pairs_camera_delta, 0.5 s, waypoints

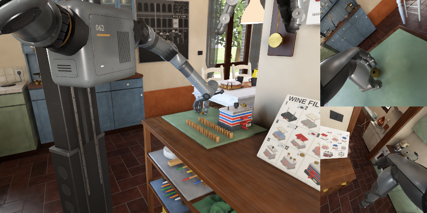R 171 -146 375, 3 95 30, 90 10 -42, 96, tips 17 -13 122, 29 106 123, 6 107 125, -18 107 121. L 291 36 1414, 3 95 30, 43 26 -87, 46, tips 17 -15 124, 26 -78 125, 6 -78 125, -15 -78 121. Base. Camera 499, -3 -95 -30

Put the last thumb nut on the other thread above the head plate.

L: position x=+0 y=+0 z=+0 grip=-17 thumb thumb_x=+0 thumb_y=-9 thumb_z=+0 index index_x=-1 index_y=+10 index_z=+0 middle middle_x=+0 middle_y=+9 middle_z=+0 ring ring_x=+0 ring_y=+9 ring_z=+0 | base forward=+0 left=+0 turn_left=+0.0
